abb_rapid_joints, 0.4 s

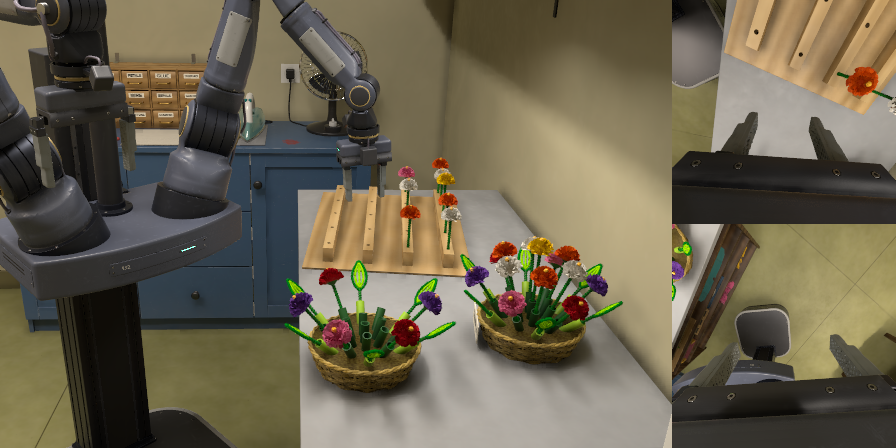R joints 0 6 16 95 -21 86 19, 389 -216 1204, 0 0 -100, 0 -100 0, 110. L joints -25 16 -66 116 -3 41 115, 325 422 1003, 3 6 -100, 48 88 6, 62. Torso joints 581. Base. Camera 1312 -613 1512, -67 64 -38, 69 73 2
T_ROB_R: MoveAbsJ [-0.4,5.6,15.8,94.6,-20.8,86.1,18.8], vmax, fine, tool0;
T_ROB_R: g_MoveTo 110.0;
T_ROB_L: MoveAbsJ [-24.8,16.1,-66.1,116.5,-3.3,40.5,115.0], vmax, fine, tool0;
T_ROB_L: g_MoveTo 62.4;
Set_torso [581.5];
Set_base [0.0,0.0,0.0];

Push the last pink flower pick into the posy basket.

T_ROB_R: MoveAbsJ [-0.4,5.7,15.8,94.5,-20.8,86.1,18.8], vmax, fine, tool0;
T_ROB_L: MoveAbsJ [-8.5,15.8,-64.4,110.5,-5.6,41.9,95.0], vmax, fine, tool0;
